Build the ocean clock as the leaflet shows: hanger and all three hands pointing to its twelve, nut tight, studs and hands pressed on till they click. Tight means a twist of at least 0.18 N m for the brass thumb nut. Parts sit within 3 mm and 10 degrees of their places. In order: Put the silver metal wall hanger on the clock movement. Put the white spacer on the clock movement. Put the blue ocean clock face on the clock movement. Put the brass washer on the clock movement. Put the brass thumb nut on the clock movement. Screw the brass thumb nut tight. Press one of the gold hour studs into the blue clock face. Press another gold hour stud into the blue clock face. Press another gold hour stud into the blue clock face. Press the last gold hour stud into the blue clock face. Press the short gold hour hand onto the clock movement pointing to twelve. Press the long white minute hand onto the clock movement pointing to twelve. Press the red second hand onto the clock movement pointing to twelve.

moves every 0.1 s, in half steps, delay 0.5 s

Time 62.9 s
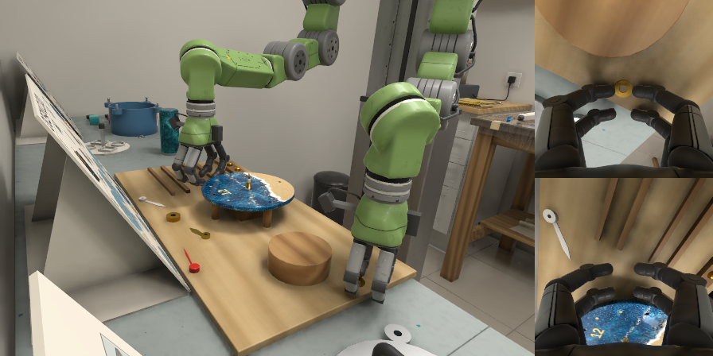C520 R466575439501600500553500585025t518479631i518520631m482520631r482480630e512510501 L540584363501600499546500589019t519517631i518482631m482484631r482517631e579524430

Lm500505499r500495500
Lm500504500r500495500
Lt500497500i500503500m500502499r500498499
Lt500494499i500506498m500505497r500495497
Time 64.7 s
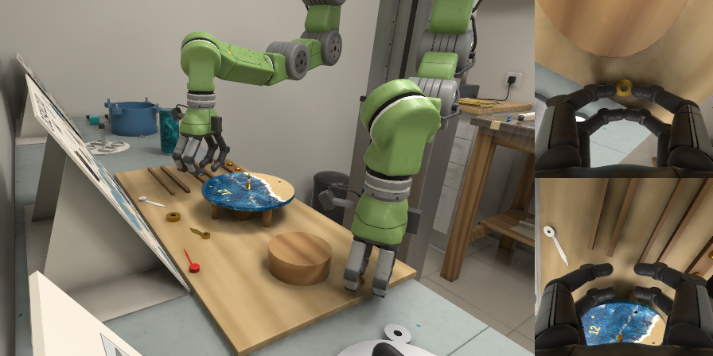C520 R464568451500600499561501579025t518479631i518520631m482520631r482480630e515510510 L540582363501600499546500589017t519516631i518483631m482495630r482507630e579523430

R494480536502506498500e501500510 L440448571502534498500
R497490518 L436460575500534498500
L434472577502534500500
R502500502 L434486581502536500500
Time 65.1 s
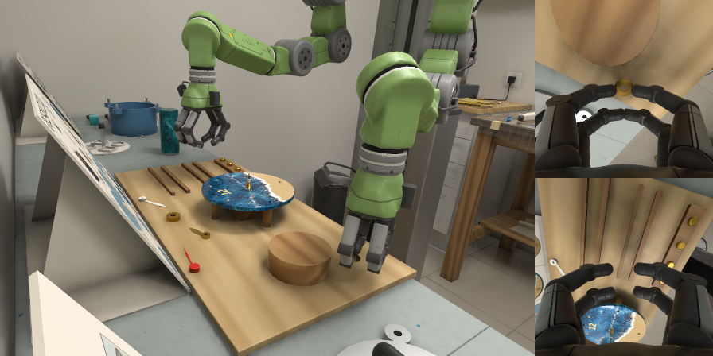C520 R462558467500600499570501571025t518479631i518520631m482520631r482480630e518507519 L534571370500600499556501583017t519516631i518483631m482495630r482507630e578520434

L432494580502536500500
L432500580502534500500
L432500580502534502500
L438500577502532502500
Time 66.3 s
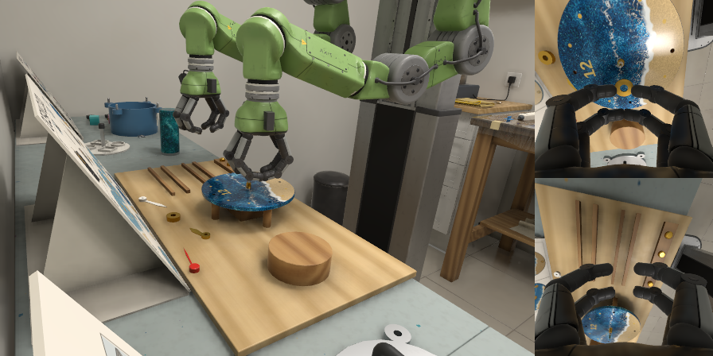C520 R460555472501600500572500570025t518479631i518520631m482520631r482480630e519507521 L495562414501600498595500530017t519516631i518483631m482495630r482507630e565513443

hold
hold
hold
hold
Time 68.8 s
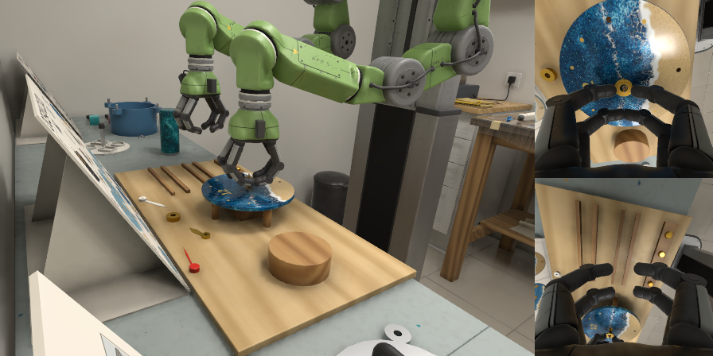C520 R461555472501600500572500570025t518479631i518520631m482520631r482480630e519507521 L494567417500600499595501530017t519516631i518483631m482495630r482507630e566516444

L502520500
L502514500
hold
hold
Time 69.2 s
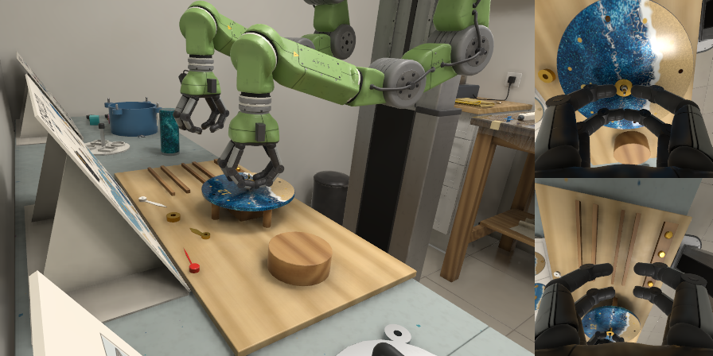C520 R461555472501600500572500570025t518479631i518520631m482520631r482480630e519507521 L494569418500600499595501530017t519516631i518483631m482495630r482507630e566516444

Lt500497498i500505498m500504498r500496498
Lt500499499i500502499m500501499r500499499
Lt500501500i500499500m500499500r500501500
Lt500501500i500498500m500499500r500501500
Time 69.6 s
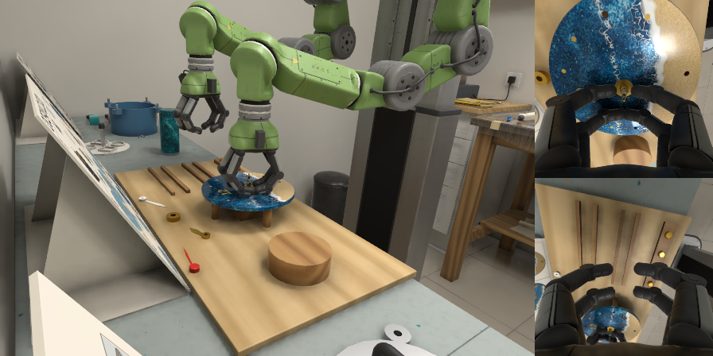C520 R460555472501600500572500570025t518479631i518520631m482520631r482480630e519507521 L494571417500600499595501530018t519516631i518483631m482494630r482508630e566517445

Lt500502500i500497500m500498500r500502500
Lt500503500i500497500m500498500r500502500
Lt500507500i500493500m500493500r500507500
Lt500510501i500491500m500486500r500513500
Lt500509502i500493500
Lm500491500
Lt499503501i500500499
Li500503500
Lt499501500i500504500
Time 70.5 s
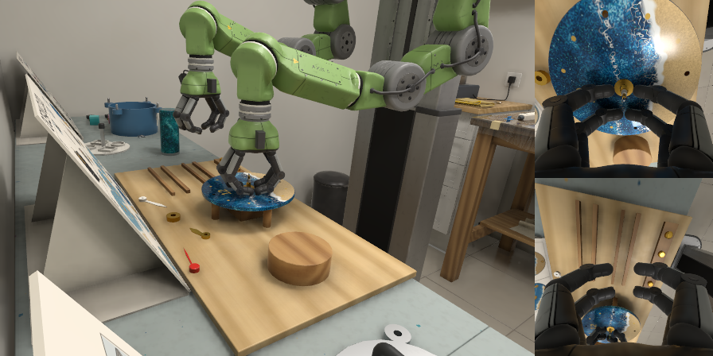C520 R461555472501600500572500570025t518479631i518520631m482520631r482480630e519507521 L494571417500600499595501530030t519523630i518477631m482487630r482514630e566517445

Lt500499500i500504500
hold
Lt500498500
Lt500498500
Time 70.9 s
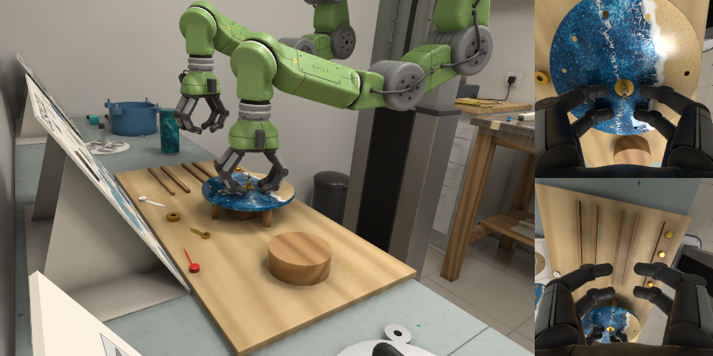C520 R461555472501600500572500570025t518479631i518520631m482520631r482480630e519507521 L494571417500600499595500530038t518527631i518473630m482478631r482522630e566517445

Lt500498500
hold
L502496502t500499500
L500474502
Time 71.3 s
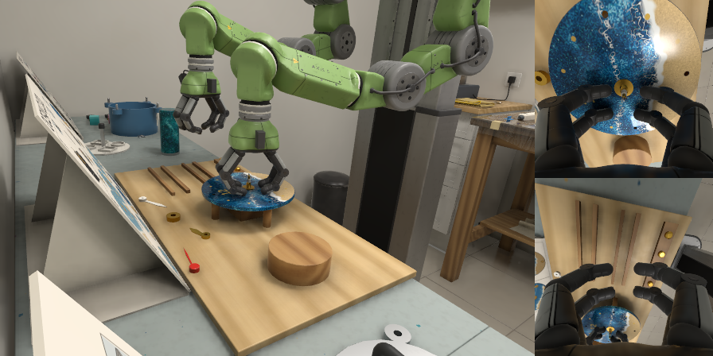C520 R461555472501600500572500570025t518479631i518520631m482520631r482480630e519507521 L494571417500600499595500530031t518525631i518478630m482478631r482522630e566517445

L496452500500498500500t500501500i500498500m500497500r500503500
L482444497500482500500t501500500
L464448494500462500500m500498500
L454466494500446500500
L450484491500436500500
L450494491500432500500t499500500
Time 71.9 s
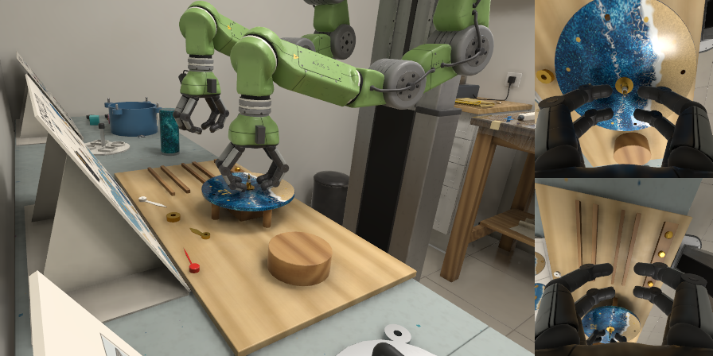C520 R461555472501600500572500570025t518479631i518520631m482520631r482480630e519507521 L493566417500600499595501531031t518524631i518477630m482478631r482522630e565515444

L450498491500430502500e451478485
L450502491500430502500e453482485
L452508491500432502500e455480488
L452514491500430502500e457480488
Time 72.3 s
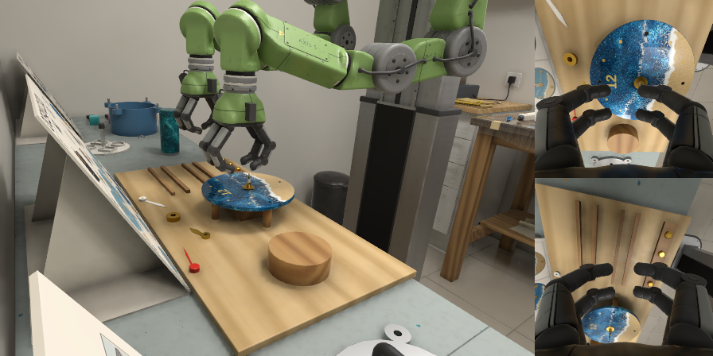C520 R460555472501600500572500570025t518479631i518520631m482520631r482480630e519507521 L482558415501600499573500569033t519524631i518476630m482476631r482525631e556507441

Re498498498 L456520492500430502500e459484488
L462528494498430502500
L468536494498432504500
L478548497498442504500
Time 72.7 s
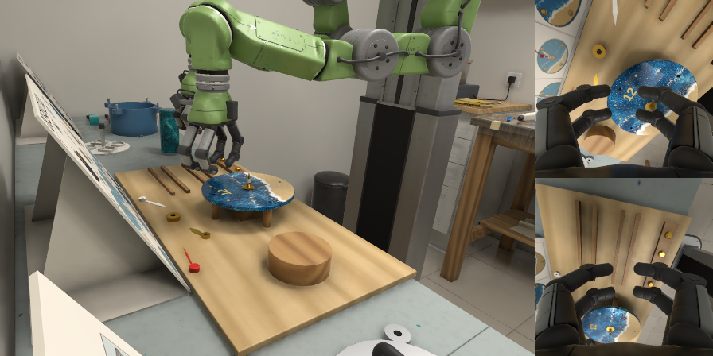C520 R461555472501600500572500570025t518479631i518520631m482520631r482480630e519508521 L471560413501600500528500596033t518524631i518476630m482476631r482525631e545502438

L488554497500456502500
L496550500500476502500
L500540500
L502522500
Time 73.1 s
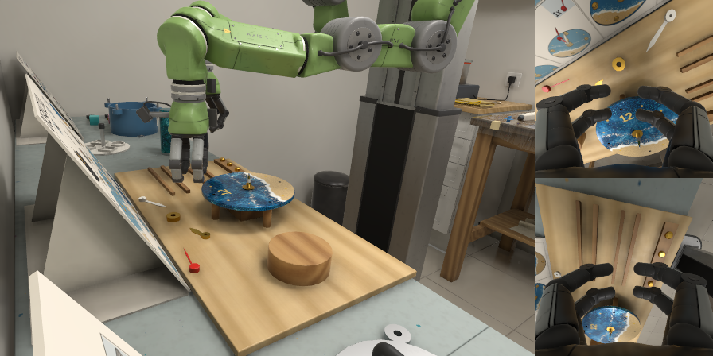C520 R460555472501600500572500570025t518479631i518520631m482520631r482480630e519507521 L463567412501600500476500597033t518524631i518476630m482476631r482525631e536498436

hold
hold
hold
hold
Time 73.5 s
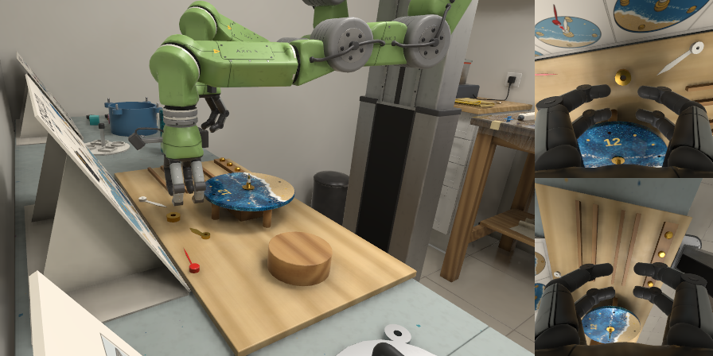C520 R460555472501600500572500570025t518479631i518520631m482520631r482480630e519507521 L461576412501600500462500592033t518524631i518476630m482476631r482525631e534500435

hold
hold
hold
hold
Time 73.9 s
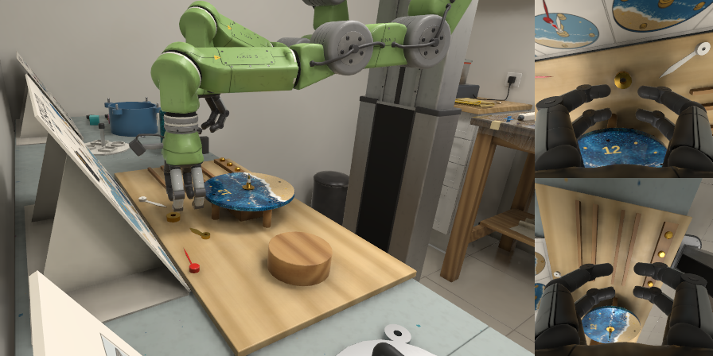C520 R460555472501600500572500570025t518479631i518520631m482520631r482480630e519507521 L461577411500600500462500592033t518524631i518476630m482476631r482525631e534501435

hold
hold
L504498500
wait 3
L502516500500498502500
L500532498
L500534498
L500526500
L502514500
hold
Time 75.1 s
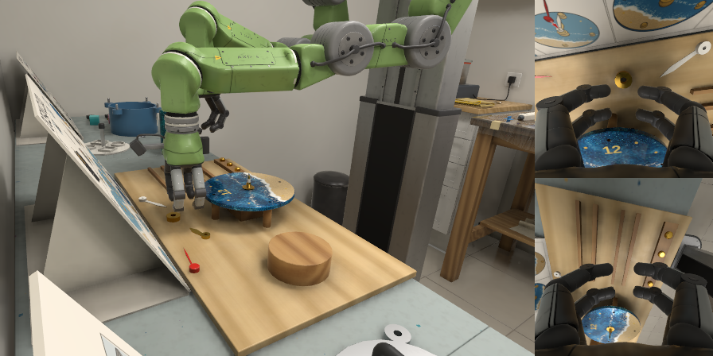C520 R461555472501600500572500570025t518479631i518520631m482520631r482480630e519507521 L462578411500600500461500592033t518524631i518476630m482476631r482525631e534502435

hold
Lt500497500i500502500m500502500r500497500
Lt500495500i500505500m500505500r500495500
hold
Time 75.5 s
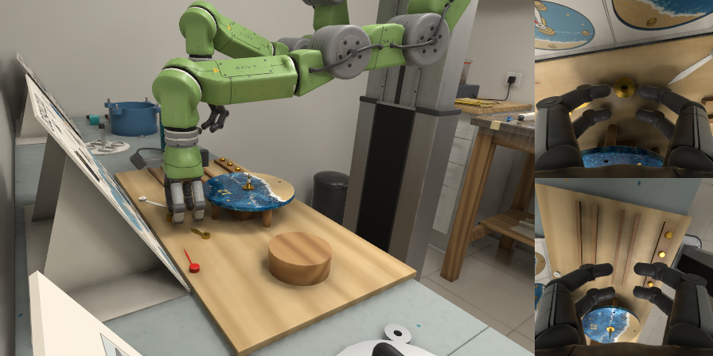C520 R460555472501600500572500570025t518479631i518520631m482520631r482480630e519507521 L461584411500600500461500592033t518524631i518476630m482476630r482525630e533503435

Lt500497500i500505500m500505500r500495500
Lt500502500i500502500m500505500r500495500
Li500499500r500495500
Lt500500499i500503499m500502499r500498499
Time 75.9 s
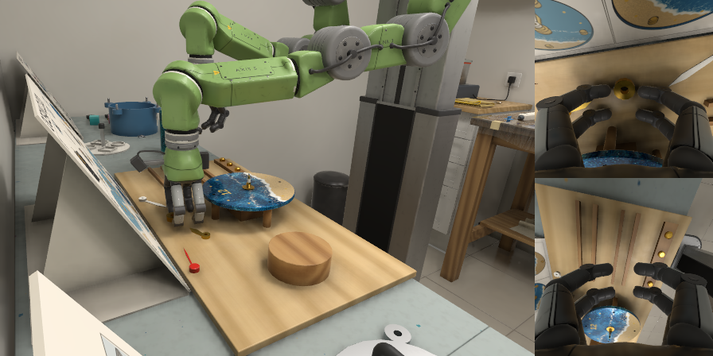C520 R461555472501600500572500570025t518479631i518520631m482520631r482480630e519507521 L461584411500600500461500592031t518523631i518477630m482477630r482523630e533503435

Lt500494498i500509497m500506497r500494497
Lt500491497i500513495m500509495r500491495
hold
Lt500492497i500512495m500506498r500494498
